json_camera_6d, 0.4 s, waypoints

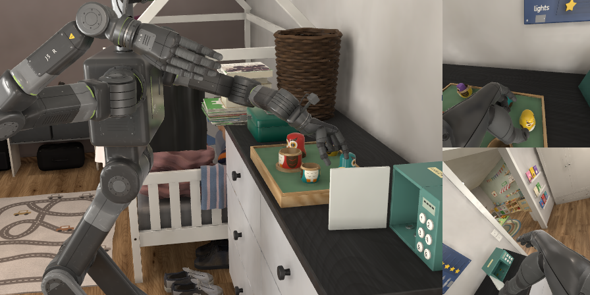R -35 -192 1178, 83 20 51, 43 35 -83, 96, tips 15 -12 123, 21 106 124, 4 106 125, -13 107 122, -28 104 102. L 335 31 1692, 35 93 -13, -79 21 -58, 42, tips 16 -7 125, 15 -86 126, 6 -44 74, -10 -40 66, -22 -39 59. Camera 675, -3 -95 -31
{"right": {"position": [-0.035, -0.192, 1.178], "rotation": [0.348, -0.914, -0.206, 0.427, 0.350, -0.834], "gripper": 0.096, "thumb": [0.015, -0.012, 0.123], "index": [0.021, 0.106, 0.124], "middle": [0.004, 0.106, 0.125], "ring": [-0.013, 0.107, 0.122], "little": [-0.028, 0.104, 0.102]}, "left": {"position": [0.335, 0.031, 1.692], "rotation": [0.509, -0.308, -0.804, -0.786, 0.214, -0.580], "gripper": 0.042, "thumb": [0.016, -0.007, 0.125], "index": [0.015, -0.086, 0.126], "middle": [0.006, -0.044, 0.074], "ring": [-0.010, -0.040, 0.066], "little": [-0.022, -0.039, 0.059]}}

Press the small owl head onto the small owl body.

{"right": {"position": [-0.035, -0.191, 1.177], "rotation": [0.347, -0.915, -0.207, 0.427, 0.351, -0.833], "gripper": 0.096, "thumb": [0.015, -0.012, 0.123], "index": [0.021, 0.106, 0.124], "middle": [0.004, 0.106, 0.125], "ring": [-0.013, 0.107, 0.122], "little": [-0.028, 0.104, 0.102]}, "left": {"position": [0.341, 0.045, 1.687], "rotation": [0.555, -0.274, -0.786, -0.757, 0.225, -0.613], "gripper": 0.037, "thumb": [0.016, -0.012, 0.125], "index": [0.015, -0.080, 0.126], "middle": [0.006, -0.044, 0.073], "ring": [-0.010, -0.040, 0.066], "little": [-0.022, -0.039, 0.059]}}
